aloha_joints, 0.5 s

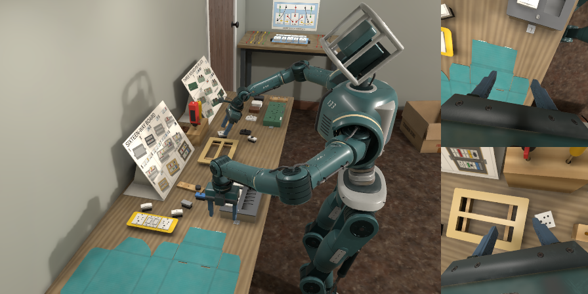R joints 82 52 -104 73 -88 42 -2, 606 -342 93, 41 18 -89, 39 -92 0, 73. L joints 95 63 -111 101 -90 73 -52, 445 332 137, -1 -1 -100, -100 0 1, 73. Torso joints 469. Base. Camera 188 1308 1047, 22 -82 -53, -97 -25 -2
[1.658, 1.097, -1.934, 1.768, -1.576, 1.282, -0.906, 0.66, 1.424, 0.908, -1.818, 1.270, -1.529, 0.735, -0.039, 0.67, 0.469, 0.000, 0.000, 0.000]

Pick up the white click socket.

[1.658, 1.097, -1.934, 1.769, -1.576, 1.283, -0.906, 0.66, 1.251, 0.873, -1.622, 0.910, -1.205, 0.714, -0.643, 0.67, 0.469, 0.000, 0.000, 0.000]
